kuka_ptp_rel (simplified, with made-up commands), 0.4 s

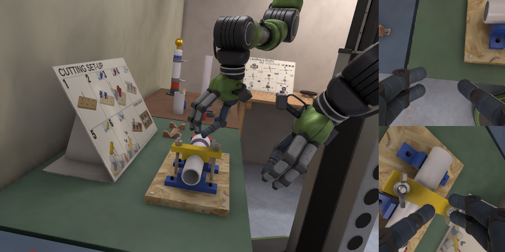R joints -43 17 71 2 -97 24, 484 123 931, 48 15 -86, 81 31 51, 16, tips 0 -17 146, 12 16 147, -12 16 147. L joints 36 -15 99 38 -98 21, 399 317 914, 52 -2 -85, -33 -93 -18, 37, tips 0 28 145, 12 -27 147, -12 -27 147. Torso joints 816. Base. Camera 675 716 1135, -25 -92 -31, -97 22 11

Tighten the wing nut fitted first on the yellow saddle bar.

R: PTP_REL {A1 -0.65, A2 2.57, A3 -3.20, A4 -11.79, A5 -3.18, A6 -35.41}
R: GRIP(15.8)
L: GRIP(37.6)
